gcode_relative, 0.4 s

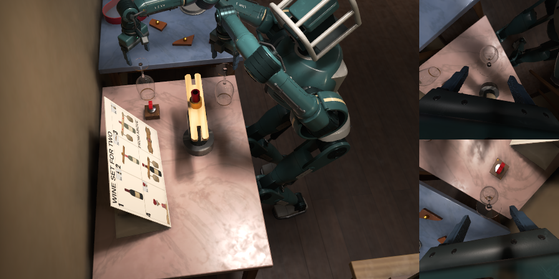R 608 -239 242, 0 0 -100, 76 65 -1, 88. L 288 -138 243, 0 0 -100, -64 77 0, 88. Base. Camera 537 874 1291, -10 -54 -84, -98 20 -1

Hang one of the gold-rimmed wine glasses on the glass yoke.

T2 G91 G1 X-1.3 Y-1.8 Z-13.4 A0.2 B0.0 C0.1 S87.6
